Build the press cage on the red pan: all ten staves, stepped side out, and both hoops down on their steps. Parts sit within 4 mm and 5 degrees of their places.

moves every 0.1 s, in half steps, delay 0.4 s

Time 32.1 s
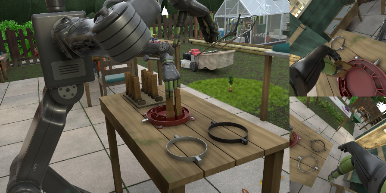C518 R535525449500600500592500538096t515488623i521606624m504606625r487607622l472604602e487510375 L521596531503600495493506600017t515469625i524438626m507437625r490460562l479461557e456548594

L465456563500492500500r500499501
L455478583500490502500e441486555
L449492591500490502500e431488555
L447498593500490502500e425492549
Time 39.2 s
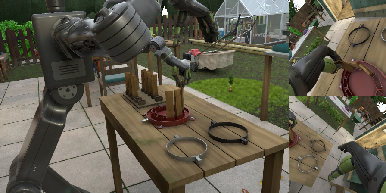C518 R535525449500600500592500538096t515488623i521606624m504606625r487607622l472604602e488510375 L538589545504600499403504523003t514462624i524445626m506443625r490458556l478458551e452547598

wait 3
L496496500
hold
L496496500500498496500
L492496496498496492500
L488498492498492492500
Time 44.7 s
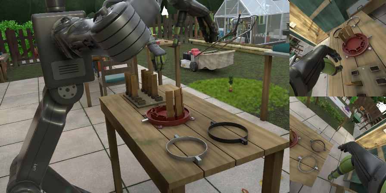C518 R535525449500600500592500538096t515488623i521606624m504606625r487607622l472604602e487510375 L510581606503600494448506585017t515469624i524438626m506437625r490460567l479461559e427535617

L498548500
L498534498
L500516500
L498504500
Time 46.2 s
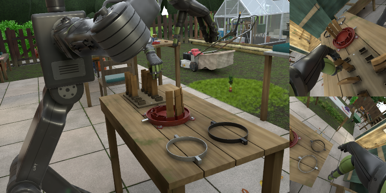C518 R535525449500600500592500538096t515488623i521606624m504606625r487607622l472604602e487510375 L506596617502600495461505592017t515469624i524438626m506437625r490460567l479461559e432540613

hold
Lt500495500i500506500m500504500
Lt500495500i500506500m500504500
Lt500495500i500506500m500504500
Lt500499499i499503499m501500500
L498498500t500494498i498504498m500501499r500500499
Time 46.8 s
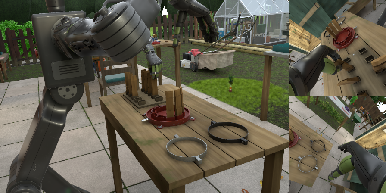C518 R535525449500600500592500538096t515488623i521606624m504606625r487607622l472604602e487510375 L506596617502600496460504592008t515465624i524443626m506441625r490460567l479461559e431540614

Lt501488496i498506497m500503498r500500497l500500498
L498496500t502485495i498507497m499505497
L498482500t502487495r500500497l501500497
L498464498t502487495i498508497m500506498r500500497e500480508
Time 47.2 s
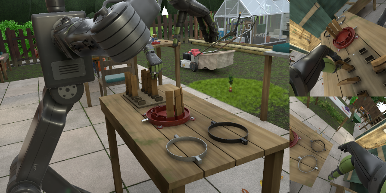C518 R535525449500600500592500538096t515488623i521606624m504606625r487607622l472604602e487510375 L506596617502600496460504592006t515464625i524445626m507443625r490460567l479461559e431540614

L498448494500502500500t502487496l501499498
L500444484500504500500r500500497l500500498
L507462452500510500500
L517484418500516500500r500500497l500500498
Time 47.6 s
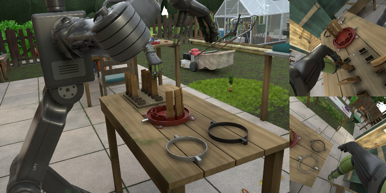C518 R535525449500600500592500538096t515488623i521606624m504606625r487607622l472604602e487510375 L506594617502600496460504592003t515462624i523445626m506443624r490460563l479461557e430538615

L522498398500520502500
L524500394500522500500i499508497r499499497l500499498
L522500392500522500500e538506481
L520502394500522500500
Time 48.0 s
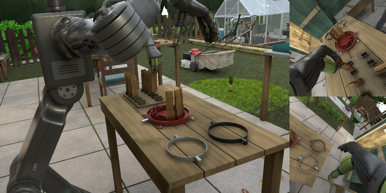C518 R535525449500600500592500538096t515488623i521606624m504606625r487607622l472604602e487510375 L507584609502600496466504594003t515462624i523445626m507443625r491460560l479461554e431537615

L520502402500520500500r500499499l500499499
L519506414498516500500
L513508432498510498500
L507510454m499506497r500498499
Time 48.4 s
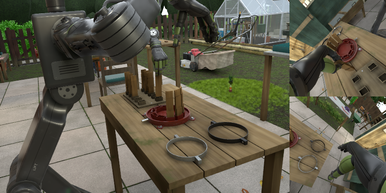C518 R535526449500600500592500538096t515488623i521606624m504606625r487607622l472604602e487510375 L513585586500600496482504598003t515462624i524445626m507443625r490459557l479460552e439539611

L504508474
L502504486
hold
hold
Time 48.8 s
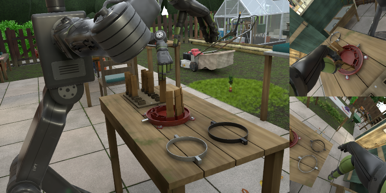C518 R535526449500600500592500538096t515488623i521606624m504606625r487607622l472604602e487510375 L517587568500600496492504600003t515463624i524445626m507443625r490458556l478459551e446542606

hold
hold
hold
L496498502
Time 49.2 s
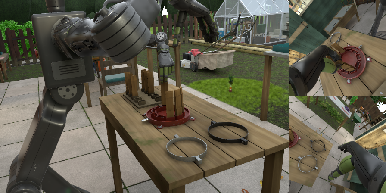C518 R535525449500600500592500538096t515488623i521606624m504606625r487607622l472604602e487510375 L518588565500600496492504600003t515463624i524445626m506443625r490457556l478459551e447542605

hold
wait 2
L498500502500496500500
L498502504500486496500
L498504504500484494500
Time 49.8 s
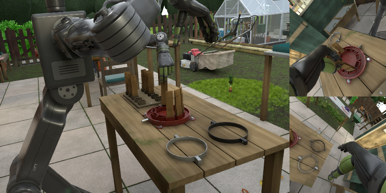C518 R535525449500600500592500538096t515488623i521606624m504606625r487607622l472604602e487510375 L518588565501600495492505600003t515463624i524445626m506443625r490457556l478459551e446542605

L498508502e492498506
L498508502
L500508500
L498510500
L498510500
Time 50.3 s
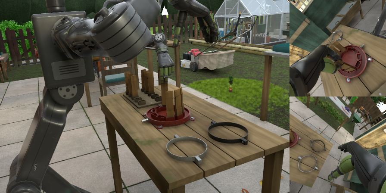C518 R535525449500600500592500538096t515488623i521606624m504606625r487607622l472604602e487510375 L518589566503600496484505599003t515463624i524445626m506443625r490457556l478459551e443543607

L498510502
L496508500
L496508500
L498510500
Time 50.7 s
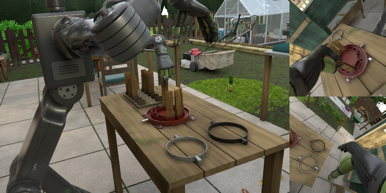C518 R535526449500600500592500538096t515488623i521606624m504606625r487607622l472604602e487510375 L518592566503600496484505599003t515463624i524445626m506443625r490457556l478459551e443544607

L498510500
L498508500
L498508502
L496506502
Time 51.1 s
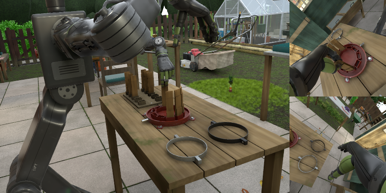C518 R535525449500600500592500538096t515488623i521606624m504606625r487607622l472604602e487510375 L518594566503600496484505599003t515463624i524445626m506443625r490457556l478459551e443545606

L496506502
L498498502
hold
hold
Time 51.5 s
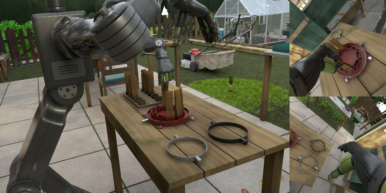C518 R535525449500600500592500538096t515488623i521606624m504606625r487607622l472604602e487510375 L518596566503600496484505599003t515463624i524446626m506444625r490457556l478459551e443545606

hold
hold
hold
Lt502492498i499505499m500503499
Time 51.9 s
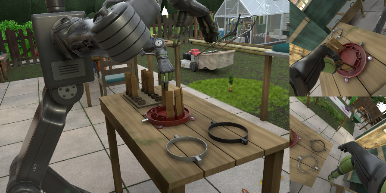C518 R535526449500600500592500538096t515488623i521606624m504606625r487607622l472604602e488510375 L518596566503600496484505599003t515463625i524446626m506444625r490457556l478459551e443545606

Lt500499500i500501500m500501500
Lt500502500i500498500m500498500
Lt500503500i500496500m500496500
Lt500506500i501491500m500493500r500501501l500501501
Lt500505499i499493499r500501502l501502503
Lt500503499m500498500r500502506l501502505
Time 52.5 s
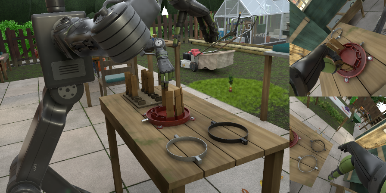C518 R535525449500600500592500538096t515488623i521606624m504606625r487607622l472604602e487510375 L518596566503600496484505599005t515464625i525445626m507443625r490457556l478459551e443545606

Li499499500r500501504
L498492500r500501506
L498478500t500499500r500501505l500500502
L496460502r500501503
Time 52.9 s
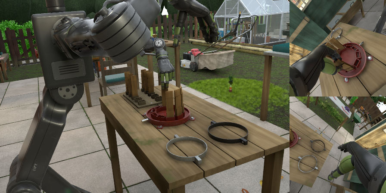C518 R535525449500600500592500538096t515488623i521606624m504606625r487607622l472604602e487510375 L518596566503600496484505599018t515469624i524437625m507436625r490458558l479460553e443545606

L494438506r500500502l500500502
L490430524500498500500
L483446556500494502500l500500502
L473470584500490502500
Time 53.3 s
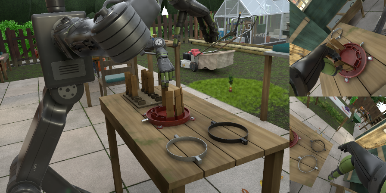C518 R535525449500600500592500538096t515488623i521606624m504606625r487607622l472604602e487510375 L518593566503600496484505599018t515469624i524437626m507437625r490460565l479461557e443544607

L470488598500490502500e458480527
L468498605500490502500
L470498604500490500500
L470498602500490500500
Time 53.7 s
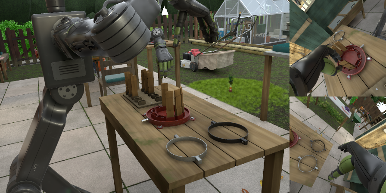C518 R535526448500600500592500538096t515488623i521606624m504606625r487607622l472604602e487510375 L516581574503600496481504598017t515469624i524437626m507437625r490460566l478461559e439539611

L470498600500490502500
L470498602500488502500
L472498602500488502500
L472504596500490500500
